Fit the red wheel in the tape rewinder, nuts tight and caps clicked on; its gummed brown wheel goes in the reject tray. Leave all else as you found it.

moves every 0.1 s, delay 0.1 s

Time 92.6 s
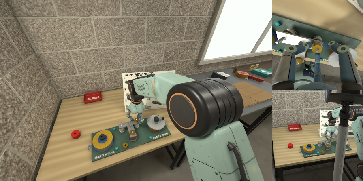C536 R500634363500600500600500499034t500475647i521513646m478512647e532536291

R500500500500552500500
R500500500500545500500
R500500500500535499500
R500500500500519499500
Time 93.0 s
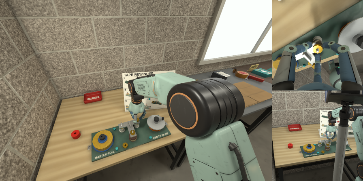C536 R500634363500600500572500430034t500475647i521513646m478512647e532536291

R500500500500506500500
R500500500
hold
Rt500505500i497498501m505498500
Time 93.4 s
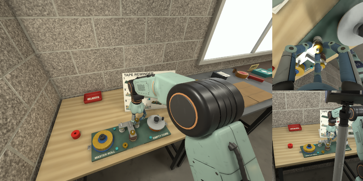C536 R500633363500600500559500419034t500475647i521513646m478512647e532536291

hold
R500500500500498500500t500506500i497497500m505497500
R500500500500494500500t500505500i495497500m500500499
R500500500500490500500t500501500i495497500
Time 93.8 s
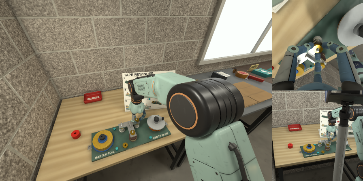C535 R500633363500600500561500420027t500480647i519511647m481511647e532536291

R500500500500481500500t500504498i496497498m506497497
R500500500500471500500t500509495i490493494m514492494
R500500500500460500500t500514494i486490491m519490492
R500500500500451500500t500513494
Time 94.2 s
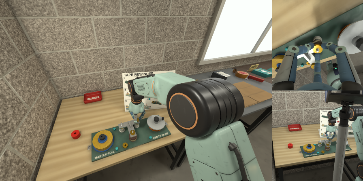C536 R500634363500600500585500447024t500481646i517510647m481510646e532536291

R500500500500447501500t500514494i485491492m518490492
R501500500499446501500t500515493i483490490m520489490
R501500500499447500500t500517492i481489489m522488488
R501500501500446500500t500518491i480488488m522488487
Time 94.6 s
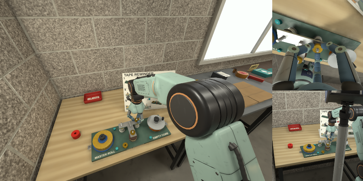C536 R500634363500600500597500523023t500481647i517509646m482510647e532536291

R501500501500447500500
R501500501500447500500
R501500501500446501500
R501500501500446501500
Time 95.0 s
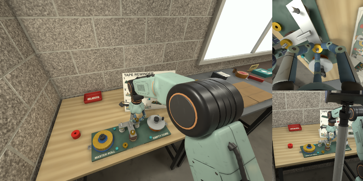C535 R500634363500600500550500587023t500481647i517509646m482510646e532536291

R501500501500447500500
R501500501500447500500
R501500501500447500500
R501500502500446500500
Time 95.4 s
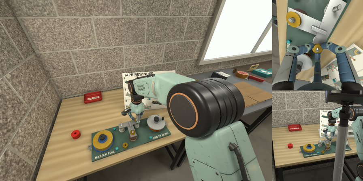C535 R500633363500600500471500596023t500481647i517509646m483510646e532536291

R501500502500447500500m520488489
R501500502500447500500
R500500502500446500500
R500500501500447501500
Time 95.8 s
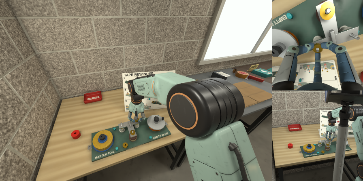C535 R500633363500600500407500536023t500481647i518509646m483510646e532536291

R500500501500447501500
R500500502500446500500i478490488m519487489
R500500502500446500500
R500500501500446500500
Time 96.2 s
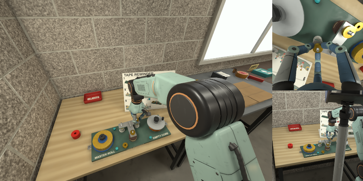C535 R500633363500600500410500456023t500481646i517509646m483510646e532536291

R500500501500447500500
R500500501500446500500
R500500501500447501500
R500500501500448501500
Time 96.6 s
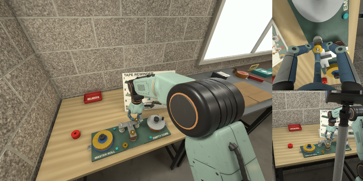C535 R500633363500600500470500405023t500481646i517510646m482510646e532536291

R500500501500455500500
R499500501500466500500i480487487m521486488
R499500500500481500500t500515493i483489489m518488490
R500500500t500513494i485490491m516489492
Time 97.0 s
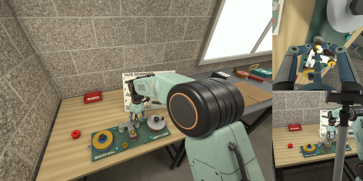C536 R500633363500600500521500402023t500481646i517510646m482510647e532536291

Rt500512494i486491492m515490492
hold
Rt500509496i489493494m511492494
R500500501500502500500t500503499i496498499m504497499
R500500501500506500500t500499500i501501500m499500500
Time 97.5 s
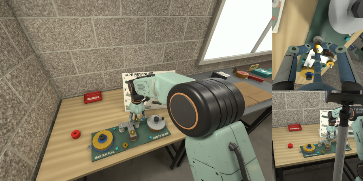C536 R500633363500600500521500402024t500481646i517510646m482510647e532536291

R500500500500517500500t500497500i503502500m497501500
R500500500500528500500t500495500i504502500m496501500
R500500500500539499500
R500500500500549499500i501501500
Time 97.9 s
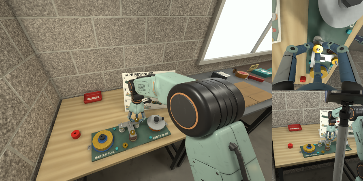C536 R500633363500600500489500401031t500477646i520512647m478512647e532536291

R499500500501552500500i501500500
R500500500501553500500t500499500m500501500
R500500500500552500500
R500500500499552500500m501500499
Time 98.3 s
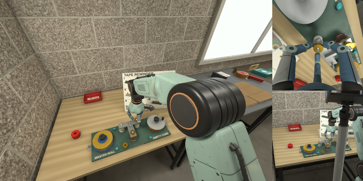C536 R500633363500600500416500446034t500475647i522512647m477513647e532536290

R500500500500553500500
R500500500500553499500
R500500500500553499500
R500501500500553500500
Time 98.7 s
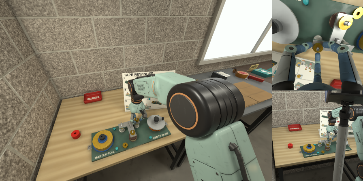C536 R500633363500600500403500523034t500475647i522512647m478512646e532536291

R500500500500554500500
R500500500500553500500
R500500500500553500500
R500500500500553500500
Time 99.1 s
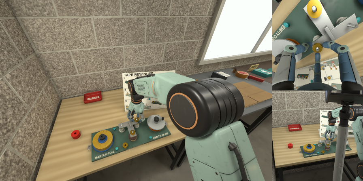C536 R500633363500600500441500581034t500475647i522512647m478512646e532536291

R500500500500552500500
R500500500500553499500
R500500500500553499500
R500500500501553500500
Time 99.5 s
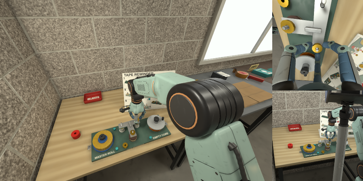C536 R500633363500600499518500598034t500475647i522512647m478512646e532536291

R500500500501553500500
R500500500500553500500
R500500500500553500500
R500500500500552499500
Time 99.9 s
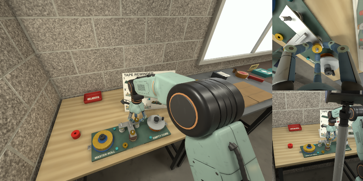C536 R500633363500600500589500546034t500475647i522512647m478512646e532536291

R500500500500552499500
R500500500501553500500
R500500500501553500500
R500500500500552500500
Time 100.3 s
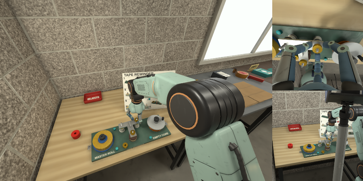C536 R500633363500600500595500468034t500475647i522512647m478512646e532536290

R500500500500544500500
R500500500500533500500
R500500500500518500500
hold
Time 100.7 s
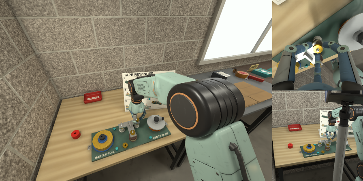C536 R500633363500600500569500428034t500475647i522512647m478512646e532536291

R500500500500501500500
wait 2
Rt500505500i495498500m504498500
R500500500500498500500
R500500500500495500500t500505500i495497500
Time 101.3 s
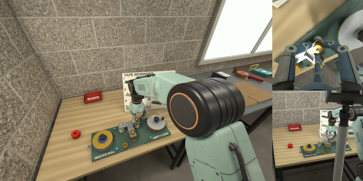C536 R500633363500600500567500426030t500477647i520512647m480512646e532536291

R500500500500490500500t500505500i495497500m499500500
R500500500500480500500t500501500i499499500m501500500
R500500500500471500500t500506497i491494495m510495496
R500500500500460500500t500511494i485490491m518491492
